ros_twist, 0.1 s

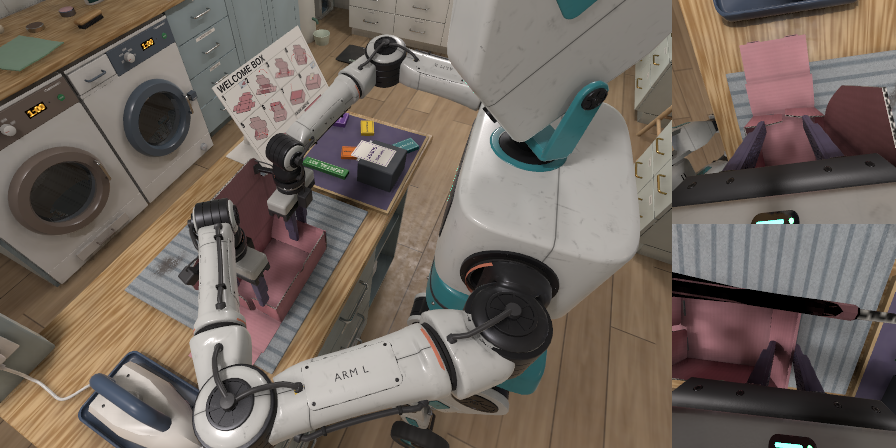R 474 -5 57, 0 0 -100, -7 -100 0, 31. L 489 204 82, 1 0 -100, 100 -7 1, 68. Base. Camera 159 460 791, 25 -56 -79, -92 -38 -2

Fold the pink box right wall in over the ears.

right_twist: {linear: {x: 0.017, y: -0.033, z: -0.084}, angular: {x: 0.00, y: 0.00, z: 0.00}}
right_gripper: {position: 0.048}
left_twist: {linear: {x: 0.000, y: 0.000, z: 0.000}, angular: {x: 0.00, y: 0.00, z: 0.00}}
left_gripper: {position: 0.068}
cmd_vel: {linear: {x: 0.000, y: 0.000}, angular: {z: 0.00}}
